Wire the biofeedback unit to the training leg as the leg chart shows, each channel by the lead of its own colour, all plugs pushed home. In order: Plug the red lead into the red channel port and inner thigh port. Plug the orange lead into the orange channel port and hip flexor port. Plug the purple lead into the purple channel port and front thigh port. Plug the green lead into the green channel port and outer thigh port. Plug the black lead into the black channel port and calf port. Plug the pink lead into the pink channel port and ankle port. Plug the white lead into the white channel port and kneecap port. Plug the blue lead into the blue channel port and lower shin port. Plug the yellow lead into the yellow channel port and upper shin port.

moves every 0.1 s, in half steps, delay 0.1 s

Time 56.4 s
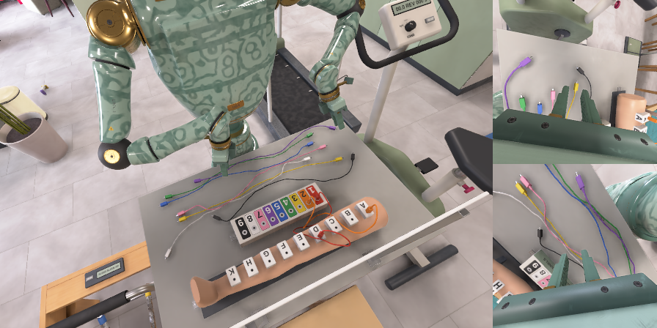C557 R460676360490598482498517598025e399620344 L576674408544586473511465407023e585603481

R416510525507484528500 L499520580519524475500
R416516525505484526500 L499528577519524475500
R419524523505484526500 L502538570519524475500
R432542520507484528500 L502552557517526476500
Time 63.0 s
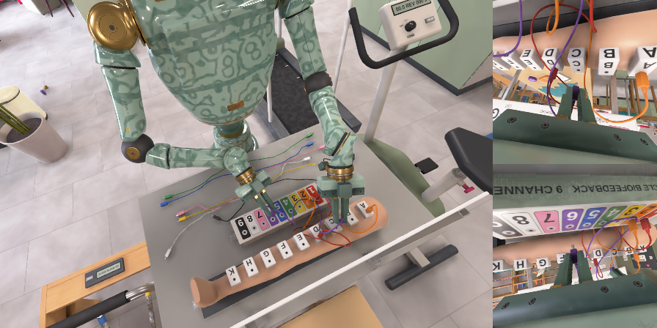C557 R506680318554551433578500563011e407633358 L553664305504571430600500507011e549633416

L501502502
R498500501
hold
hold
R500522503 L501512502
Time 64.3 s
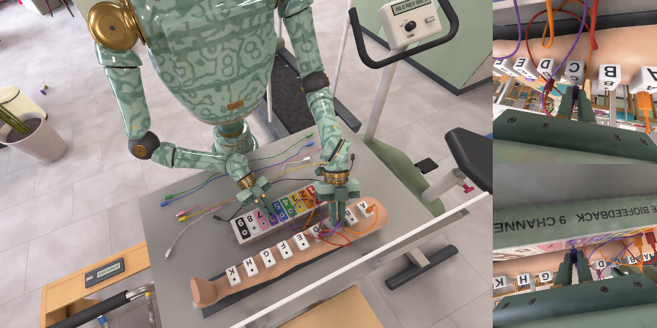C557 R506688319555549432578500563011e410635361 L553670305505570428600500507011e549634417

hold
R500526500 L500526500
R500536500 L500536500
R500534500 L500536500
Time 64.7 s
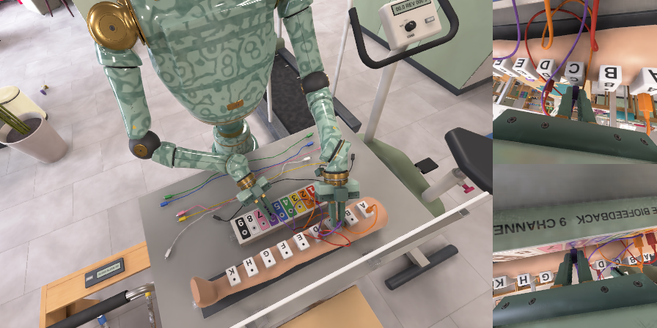C557 R506690319555547431578501563011e410635362 L553671305506568427600500507011e548634417

hold
R500528500
hold
hold
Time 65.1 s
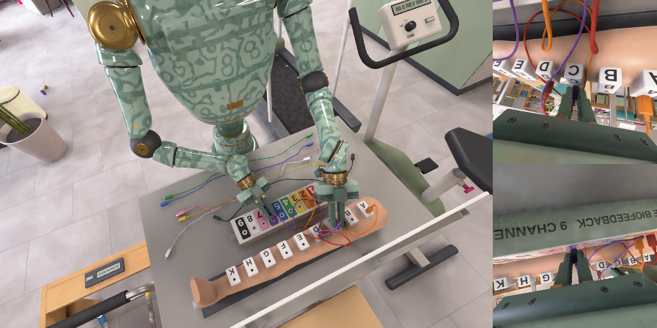C557 R506690319555547431578500563011e411635362 L553672305505568427600500507011e548634417

hold
L501506502
L501486502
L500478500
R500502497500500500500 L500502497497500500500
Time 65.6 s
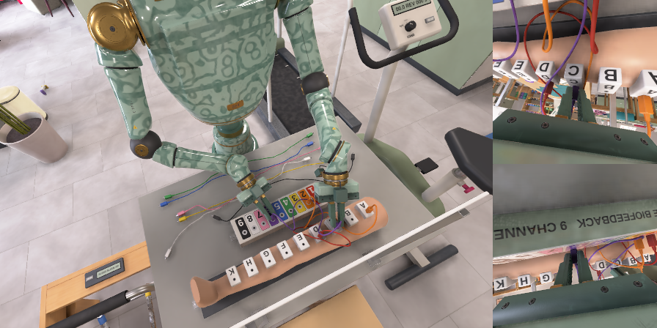C557 R506690319555547431578500563011e410636362 L553672305505571430600500507011e548634416

hold
hold
hold
hold
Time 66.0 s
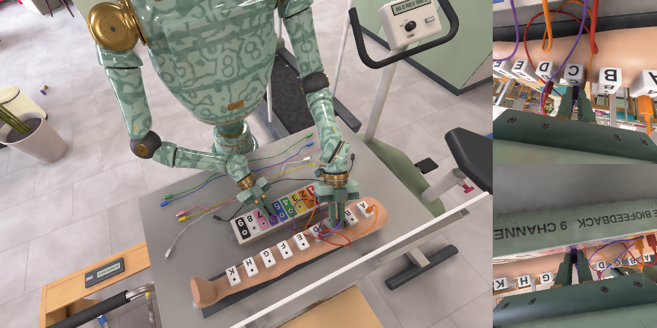C557 R506690319555547431578501563011e410636362 L553672305505570429600500507011e548634417

L503516498
L503528498
R503500498 L503530498
hold
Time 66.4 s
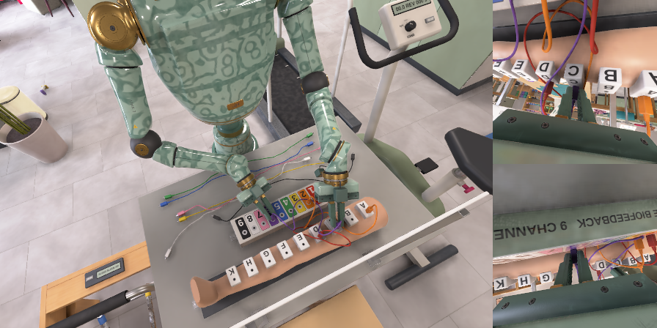C557 R506690319555547431578501563011e410636362 L553672305505568427600500507011e548634417

L503530498
hold
R503498498
hold
R502498499500500500512 L503528498
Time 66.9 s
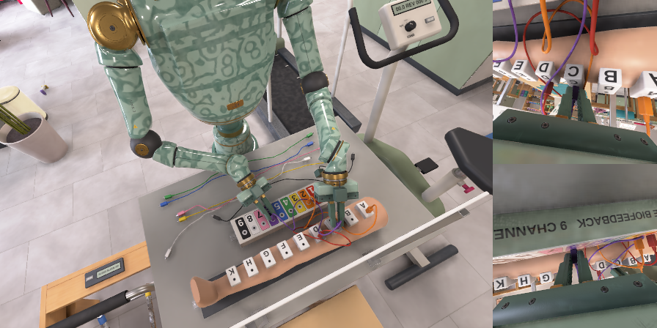C557 R506690319555548431578501563011e410636362 L553672305505568427600500507011e548634417

R502500499 L502516499
L502504499
L502500499
R500500500
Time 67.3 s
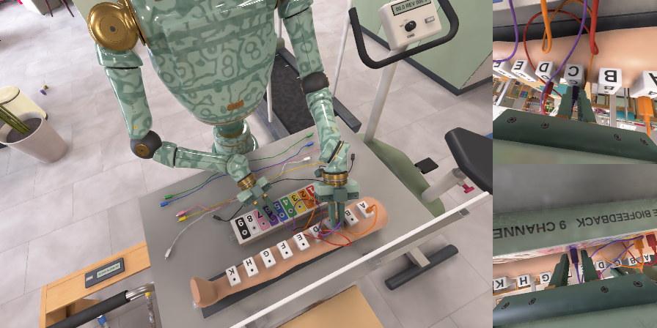C557 R506690318555547431578501563023e410636362 L553672305505570428600500507011e548634417

hold
hold
hold
hold
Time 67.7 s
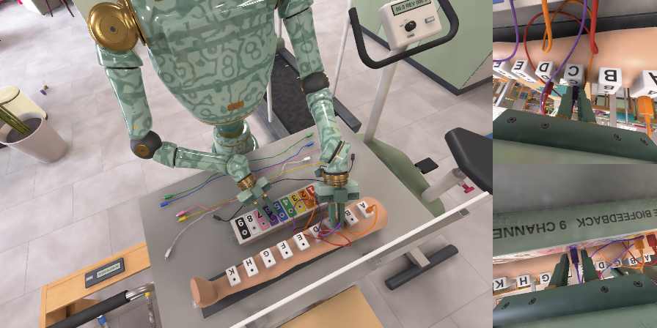C557 R506690319555547431578501563023e410636362 L553672305505570429600500507011e548634417

hold
R500484503503496508500 L503502500499500498512
R499466506506492518500 L501498502499500498514
R493452508510488525500 L497484505503502498500
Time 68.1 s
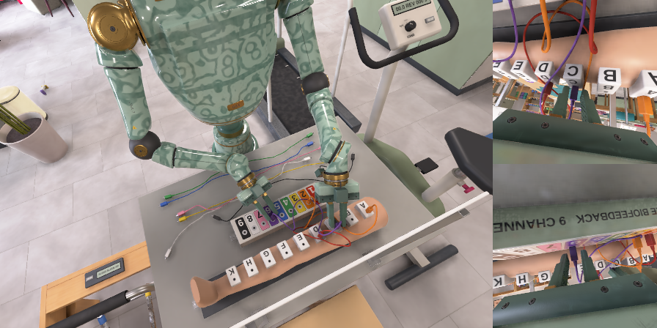C557 R506686319554552434576504565023e409634360 L553672305505569428600500507025e548634417

R487444515511486530500e484470457 L494464512508506497500
R470438521510484533500e475468456 L492450529515512490500
R453442527512484534500e468468462 L491448547523518484500
R434460529512484534500 L492462570529520482500
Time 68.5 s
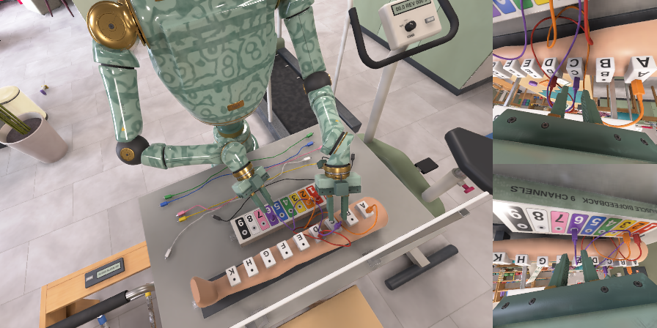C557 R499673324545570445565516575023e403628351 L551661313505578437600491497025e551634418

R421478526512486534500 L494480589529520482500
R415494524513486533500 L495502598529520482500
R413504525513486533500 L498514601529520482500
R412510524512486534500 L498520601530520484500
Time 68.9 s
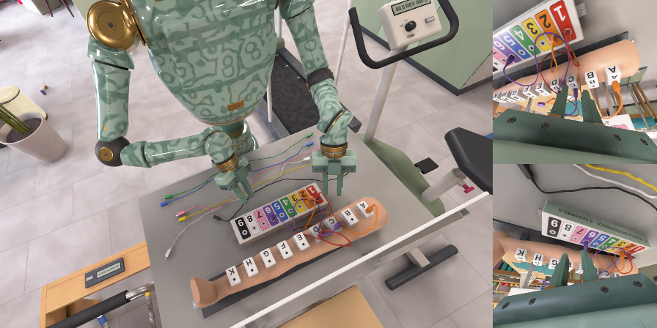C557 R483671329534583455553522582023e393622348 L551661331507587452597482482025e554635426

R412510524512486534500e459470487 L498522601530520484500
R412508524513484536500 L499524600529522482500
R412508524513484536500 L499524600531522481500
R412510524512486534500 L498522601532520482500
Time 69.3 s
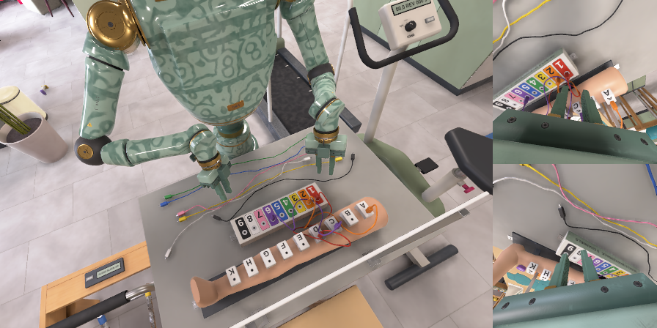C557 R464673334517592466537527589023e384616346 L550666352513594470590476463025e557637436

R412510524512486534500 L498522601530520484500
R412508524512486534500 L498522601529520482500
R412508524512486534500 L499522602529520482500
R412508524512486534500 L501522601529520482500e488506553
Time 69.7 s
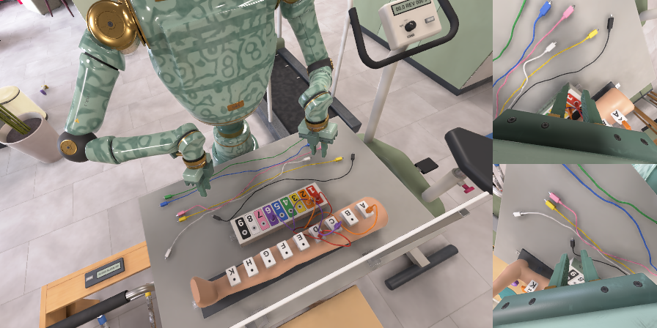C557 R444675339494597475518525595023e377611346 L550670375523597489578475443025e558637446

R412508524513486536500 L499522600532520482500e484506554
R409510523513486536500 L498524601532520482500e485502555
R410510522512486534500 L498524601529520482500e484500561
R412514524512486534500 L498524601529520482500e483498562
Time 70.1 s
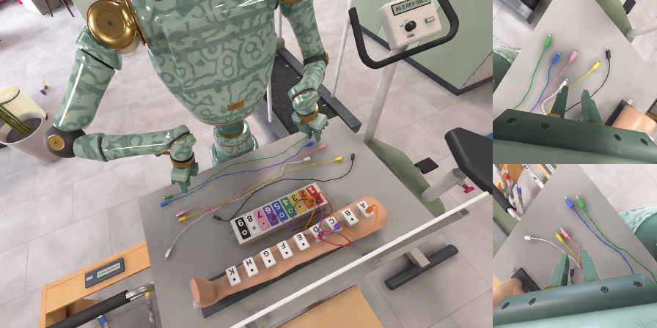C557 R427676344476595481503520598023e371607347 L549674394533594503567479429025e555638459

R416522523512486534500 L499530600529520482500
R428540521512486534500 L501546588529520482500
R444556516512486534500 L500562574531518481500
R466562509512484534500 L500570548529518482500
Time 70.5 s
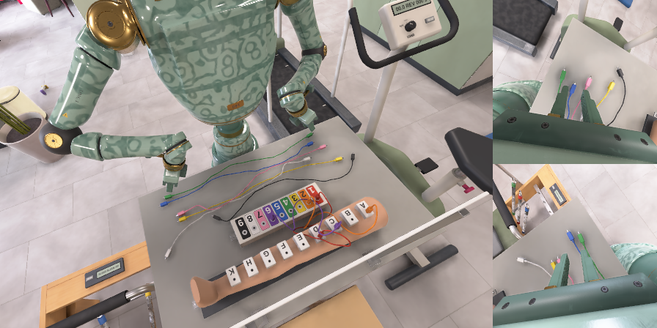C557 R411686348452586486487509599023e371609349 L549686414549585519552489415025e556635468

R484560505510484533500 L498572527529518485500e505506471
R494550502509488528500 L501562512524516486500
R500540500507490522500 L501546504518514491500
R500522500 L498524501509508495500
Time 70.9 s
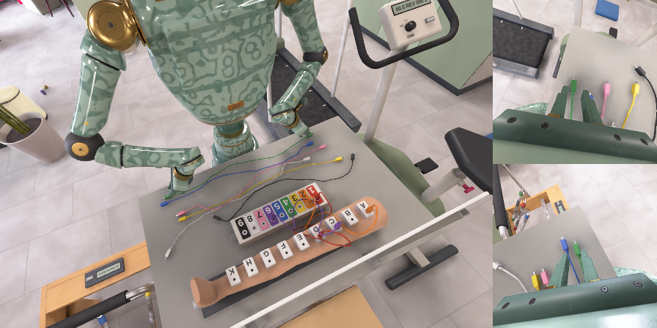C557 R410696348437577486477500597023e381618349 L549697416559577525541499409025e556637461

hold
R500498500500500500500 L498500501500500500500
L500500500
R500500500
